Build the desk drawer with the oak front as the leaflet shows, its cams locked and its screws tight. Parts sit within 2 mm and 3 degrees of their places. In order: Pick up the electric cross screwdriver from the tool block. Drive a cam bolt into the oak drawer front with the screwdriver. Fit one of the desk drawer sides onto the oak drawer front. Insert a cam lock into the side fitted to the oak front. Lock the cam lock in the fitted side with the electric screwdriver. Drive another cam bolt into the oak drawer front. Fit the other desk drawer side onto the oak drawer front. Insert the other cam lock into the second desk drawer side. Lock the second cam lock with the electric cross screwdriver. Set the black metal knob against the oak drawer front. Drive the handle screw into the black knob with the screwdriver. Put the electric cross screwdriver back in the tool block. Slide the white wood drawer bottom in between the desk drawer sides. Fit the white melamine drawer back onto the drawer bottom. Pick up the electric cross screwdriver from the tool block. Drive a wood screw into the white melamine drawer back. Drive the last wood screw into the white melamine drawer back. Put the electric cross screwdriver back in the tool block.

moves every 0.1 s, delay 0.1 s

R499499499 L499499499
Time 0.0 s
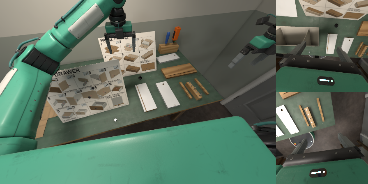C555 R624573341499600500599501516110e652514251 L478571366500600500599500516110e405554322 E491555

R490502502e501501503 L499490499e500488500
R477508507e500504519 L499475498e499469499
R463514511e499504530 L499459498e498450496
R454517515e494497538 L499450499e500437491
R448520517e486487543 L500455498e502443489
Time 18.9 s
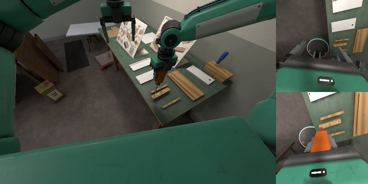C555 R527592337500600500592500539042e610501315 L478556366500600500599500516110e402523316 E491555

R499500497
hold
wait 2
R499500499
R499501499
hold
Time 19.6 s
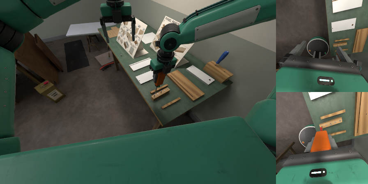C555 R527593336500600500592500539042e610501316 L478556366500600500599500516110e402523316 E491555

R500500498499501499500
R500501498
R499501499500500500500
R499498499
hold
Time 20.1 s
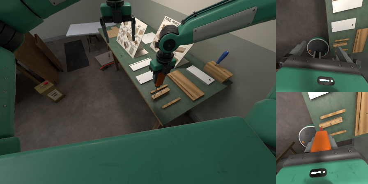C555 R527595336500600499592500539042e609501316 L478556366500600500599500516110e402523316 E491555

hold
hold
hold
hold
hold
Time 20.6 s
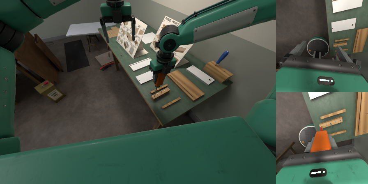C555 R527594335500600500592500539042e609501316 L478556366500600500599500516110e402523316 E491555

R499499499
R499500499
R500501498
R500501498
hold
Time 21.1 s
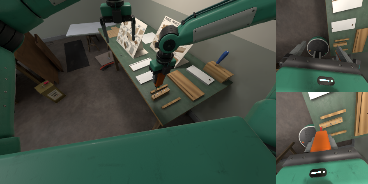C555 R527595335500600500592500539042e609501316 L478556366500600500599500516110e402523316 E491555

R499501499
hold
hold
hold
hold
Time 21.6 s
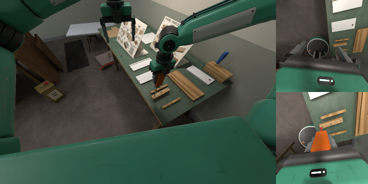C555 R527595336500600500592500539042e609501317 L478556366500600500599500517110e402524316 E491555

hold
R500500499
hold
R500500498
R500500497
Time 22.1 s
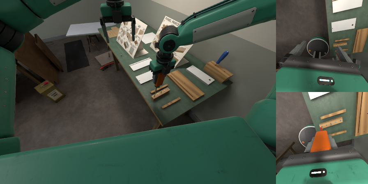C555 R527595336500600500592500539042e609501317 L478556366500600500599500516110e402524316 E491555

hold
hold
R499500499
R498500500
hold
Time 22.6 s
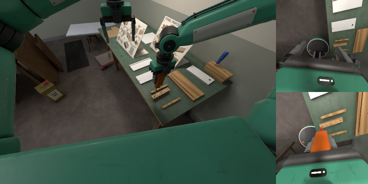C555 R527595335500600500592500539042e609501316 L478556366500600500599500516110e402524316 E491555

R499500500
R500500501
R501500500
R502500499
hold
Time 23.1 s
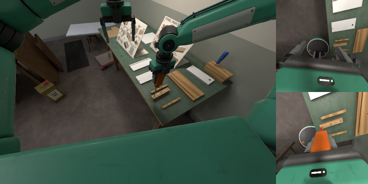C555 R526595336500600500592500539042e609501317 L478556366500600500599500516110e402524316 E491555

R501500498
hold
R500500498
R499500498
R498500499
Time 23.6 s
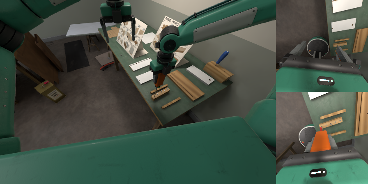C555 R527595336500600500592500539042e609501316 L478556366500600500599500516110e402524316 E491555

hold
R499500499
hold
hold
hold
